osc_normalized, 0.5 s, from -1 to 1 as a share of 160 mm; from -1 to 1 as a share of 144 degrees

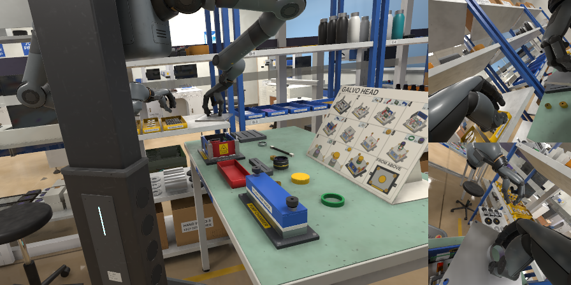R 419 -160 179, 1 0 -100, 23 97 0, 38, tips 17 18 123, 26 72 124, 6 73 124, -14 42 57. L 437 56 207, 56 -12 -82, -81 14 -57, 12, tips 16 -32 123, 25 -61 124, 6 -61 125, -13 -40 67. Base. Camera -687 -522 377, 91 31 -28, 30 -95 -8

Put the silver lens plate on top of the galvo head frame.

[-0.322, -0.145, -0.187, 0.004, 0.002, 0.181, 0.52, 0.000, 0.000, 0.000, 0.000, 0.000, 0.000, 0.000, 0.000, 0.000, 0.000, 0.000, 0.000, 0.000, 0.000, 0.000, 0.000, 0.000, 0.000, 0.74, 0.000, 0.000, 0.000, 0.000, 0.000, 0.000, 0.000, 0.000, 0.000, 0.000, 0.000, 0.000, 0.000, 0.000, 0.000]
